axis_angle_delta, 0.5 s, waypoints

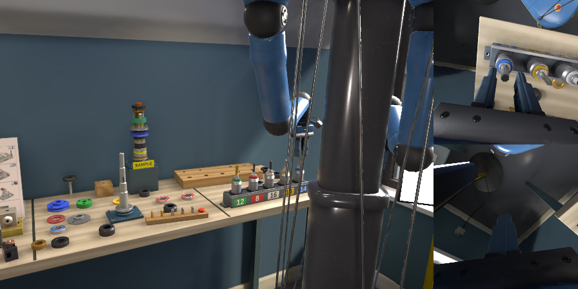R 378 -237 182, 0 0 -100, 8 100 0, 0. L 535 43 172, -7 -5 -100, -59 81 0, 30. Base. Camera -923 202 548, 96 14 -24, 14 -99 2

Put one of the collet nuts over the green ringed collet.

right position: 1.1 4.5 0.0; gripper: 4.0
left position: -6.8 3.8 2.6; rotation: 0.65 -0.76 0.01 4.5
base: 0.0 0.0 0.0
